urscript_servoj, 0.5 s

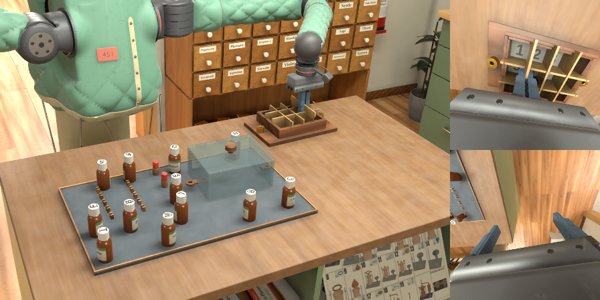R joints -1 111 10 106 113 -93 19, 598 -619 284, 0 0 -100, 0 -100 0, 110. L joints 91 82 -89 129 90 -89 -139, 562 432 61, 4 0 -100, -11 -99 0, 3. Torso joints 529. Base. Camera 1794 -727 861, -71 50 -50, 56 83 4
servoj([-0.0135, 1.9323, 0.1823, 1.8518, 1.9639, -1.6201, 0.3264]) # right
rq_move(0) # right
servoj([1.5893, 1.4323, -1.5592, 2.2533, 1.5625, -1.5584, -2.4260]) # left
rq_move(248) # left
set_torso([0.529])
set_base([0.000, 0.000, 0.0000])

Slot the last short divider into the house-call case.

servoj([1.5697, 1.4311, -1.5669, 2.2513, 1.5437, -1.5381, -2.4239]) # left
rq_move(254) # left
set_base([0.000, 0.000, 0.0003])
